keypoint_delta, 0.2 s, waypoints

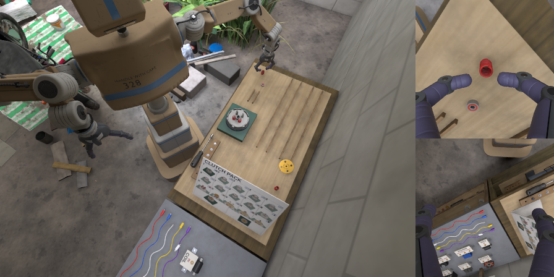R -382 687 263, 0 100 0, 88 0 48, 126, tips 0 -74 146, 0 74 147. L 324 1072 932, 0 100 0, 97 0 25, 30, tips 0 24 130, 0 -24 131. Base. Camera 1961, -4 92 39, 100 4 0

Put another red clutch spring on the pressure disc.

R500500500 L500512500496501500505501502t500500500i500500501
